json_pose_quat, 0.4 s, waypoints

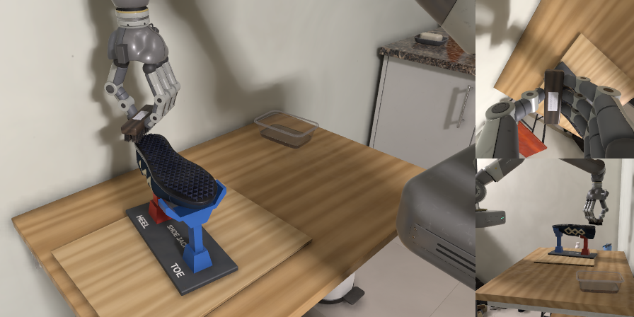R 674 284 244, 1 0 -100, -78 -63 -1, 28, tips 0 -29 175, 30 22 178, 0 22 178, -30 22 178. Base. Camera -90 613 588, 70 -52 -49, -60 -80 -1
{"arm": {"position": [0.674, 0.284, 0.244], "rotation": [0.001, -0.903, 0.429, -0.003], "gripper": 0.028, "thumb": [0.000, -0.029, 0.175], "index": [0.030, 0.022, 0.178], "middle": [0.000, 0.022, 0.178], "ring": [-0.030, 0.022, 0.178]}, "base": [0.000, 0.000, 0.000]}

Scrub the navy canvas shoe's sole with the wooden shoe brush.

{"arm": {"position": [0.655, 0.284, 0.236], "rotation": [0.002, -0.903, 0.429, 0.003], "gripper": 0.013, "thumb": [0.000, -0.006, 0.167], "index": [0.030, 0.009, 0.173], "middle": [0.000, 0.009, 0.173], "ring": [-0.030, 0.010, 0.174]}}
